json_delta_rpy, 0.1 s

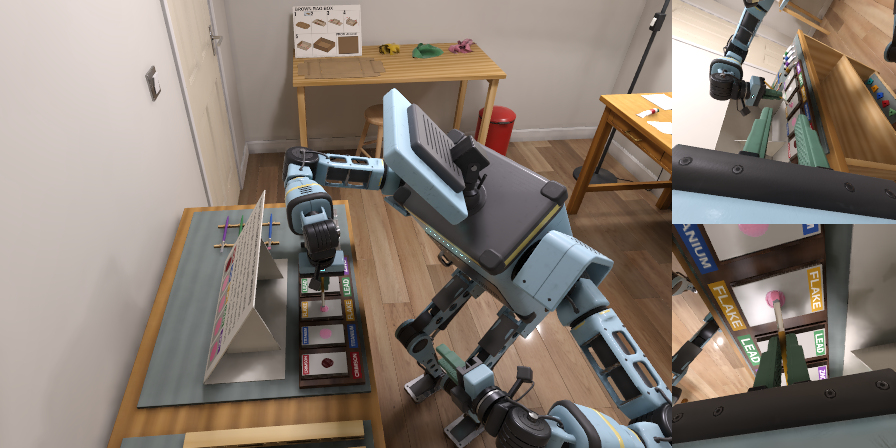R 469 -154 95, -9 -16 -98, 87 -49 0, 8. L 416 231 192, -13 -97 -21, -12 22 -97, 28. Base. Camera 887 565 972, -42 -65 -63, -83 55 -1

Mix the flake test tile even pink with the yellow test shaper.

{"right": {"position": {"x": -2.1, "y": -6.5, "z": 0.1}, "grip": 0.06}}
